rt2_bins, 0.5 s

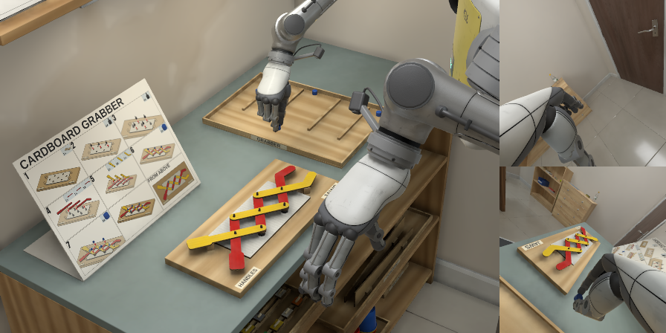R 480 -410 103, -1 0 -100, 35 94 0, 3, tips 16 35 134, 17 63 136, 7 47 72, -11 45 64. L 325 506 480, 0 0 -100, -64 -76 0, 104, tips 9 10 133, 25 -112 135, 6 -113 135, -11 -113 131. Base. Camera 345 1254 1159, 10 -81 -58, -99 -10 -4

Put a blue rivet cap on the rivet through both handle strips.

0 145 219 128 127 128 165 255 128 128 128 128 128 128 128 128 128 128 128 128 128 128 128 128 128 128 0 128 128 128 128 128 128 128 128 128 128 128 128 128 128 128
